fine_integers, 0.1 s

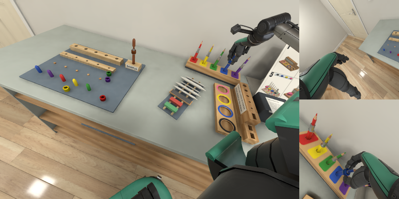R 391 -739 917, -11 -10 -99, 71 -70 -1, 22, tips 15 28 124, 24 65 125, 6 67 126, -10 41 59, -22 41 53. L 485 288 1290, 0 0 -100, -95 -30 0, 96, tips 15 12 123, 21 -106 124, 4 -106 125, -13 -107 122, -28 -104 102. Base. Head -32 39. Camera 168 -46 1203, 50 -42 -76, -52 -84 12
39059,-73924,91726,28422,11925,-2126,2235,1507,2832,12428,2395,6481,12474,647,6653,12593,-991,4083,5853,-2220,4107,5284,48479,28754,128973,-25322,18585,-5,9600,1506,1199,12309,2110,-10567,12423,402,-10620,12530,-1254,-10690,12154,-2814,-10437,10222,0,0,0,-5659,6826

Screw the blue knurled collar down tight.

39018,-73933,91753,24813,17806,-1681,2268,1515,2807,12431,2394,6526,12471,646,6601,12593,-1002,4084,5989,-2181,4069,5408,48459,28741,128948,-25317,18584,-2,9600,1504,1199,12309,2110,-10566,12423,402,-10620,12530,-1255,-10690,12154,-2815,-10437,10222,-8,-3,-4,-5659,6811
